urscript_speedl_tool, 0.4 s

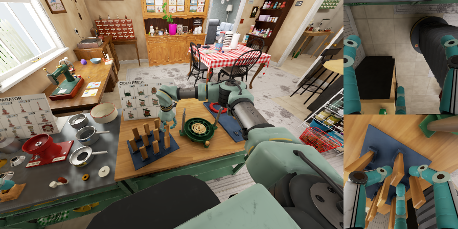R -28 541 462, 0 100 1, 47 0 -88, 35, tips 0 -26 147, 22 13 146, -22 13 146. L -450 306 27, 0 100 0, 74 0 67, 142, tips 0 82 147, 71 -41 147, -71 -41 147. Base. Head -22 43. Camera 669, 0 69 73, 100 0 0

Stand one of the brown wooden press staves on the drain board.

speedl(in_tool([-0.001, 0.001, 0.001, 0.00, 0.00, 0.00]), a=5) # right
rq_move(198) # right
set_thumb([0.000, 0.011, 0.000]) # right
set_index([-0.008, -0.005, -0.001]) # right
set_middle([0.009, -0.006, 0.000]) # right
speedl(in_tool([0.000, 0.000, 0.000, 0.00, 0.00, 0.00]), a=5) # left
rq_move(0) # left
set_thumb([0.000, 0.000, 0.000]) # left
set_index([0.000, 0.000, 0.000]) # left
set_middle([0.000, 0.000, 0.000]) # left
set_base([0.000, 0.000, 0.000])
set_head([0.00, 0.00])
